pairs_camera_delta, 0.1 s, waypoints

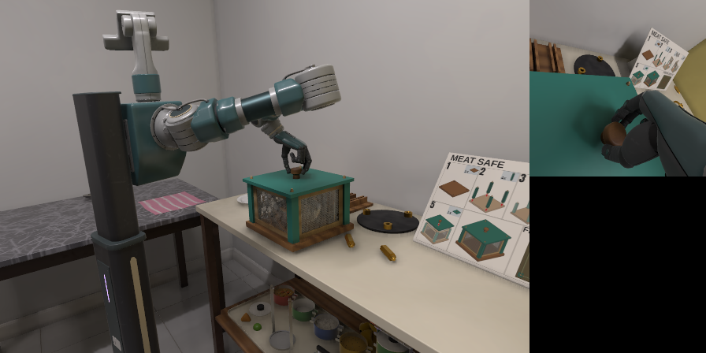R 107 -24 1141, 7 97 23, 98 -3 -18, 34, tips 17 22 126, 21 72 127, 3 71 128, -10 40 66, -22 39 59. Base. Camera 476, -5 -97 -24

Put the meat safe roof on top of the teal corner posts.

position x=-4 y=-34 z=-8 rotation rx=+0.0 ry=+0.4 rz=+0.1 grip=+20 thumb thumb_x=-2 thumb_y=-12 thumb_z=-1 index index_x=+2 index_y=+11 index_z=-1 middle middle_x=+2 middle_y=+12 middle_z=-2 ring ring_x=+0 ring_y=+0 ring_z=+0 little little_x=+0 little_y=+0 little_z=+0 | base forward=+0 left=+0 turn_left=+0.0
